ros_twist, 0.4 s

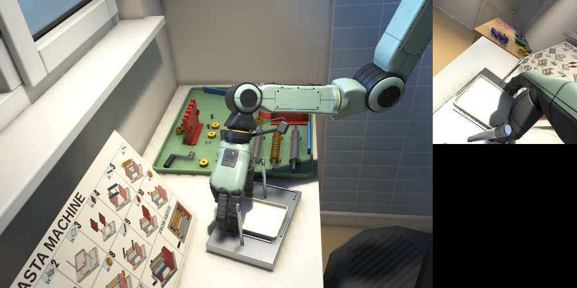R 178 560 48, -1 -1 -100, -52 85 0, 93, tips 20 0 149, 31 113 150, 8 113 150, -14 52 67. Base. Camera -371 912 720, 70 -40 -59, -56 -82 -11

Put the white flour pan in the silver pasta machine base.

twist: {linear: {x: 0.000, y: 0.001, z: -0.005}, angular: {x: 0.00, y: 0.00, z: 0.00}}
gripper: {position: 0.079}
thumb: {thumb_x: -0.003, thumb_y: 0.000, thumb_z: 0.000}
index: {index_x: 0.000, index_y: 0.000, index_z: 0.000}
middle: {middle_x: 0.000, middle_y: 0.000, middle_z: 0.000}
ring: {ring_x: 0.000, ring_y: 0.000, ring_z: 0.000}
cmd_vel: {linear: {x: 0.000, y: 0.000}, angular: {z: 0.000}}
